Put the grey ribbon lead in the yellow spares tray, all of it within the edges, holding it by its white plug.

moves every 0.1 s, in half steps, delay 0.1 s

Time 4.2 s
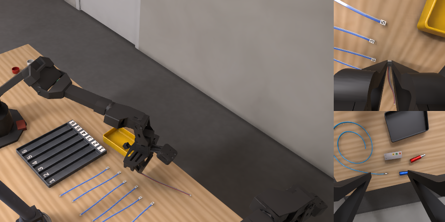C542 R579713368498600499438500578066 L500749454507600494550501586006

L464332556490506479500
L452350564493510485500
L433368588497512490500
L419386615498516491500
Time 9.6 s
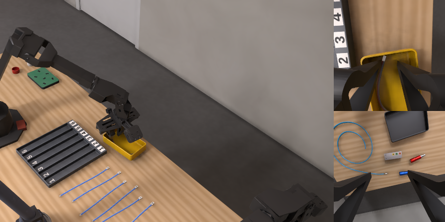C542 R579713368498600499438500578066 L475758497490599514581500559028

L516460494
L518450493498504491503
L518432493
L516412492498504488508
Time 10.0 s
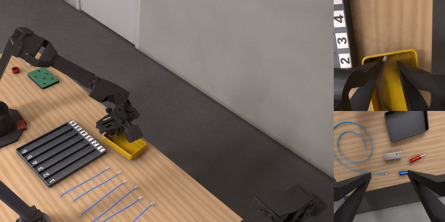C542 R579713368498600499438500578066 L474758497488598514581501559029

L511392491
L498378494499504490513
L466368497499504493500
L435364500499502496513
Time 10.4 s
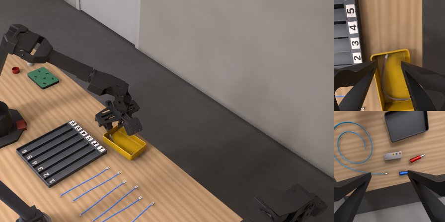C542 R579713368498600499438500578066 L474748497489598514582501558046

L418370501
L415388501
L438420500
hold
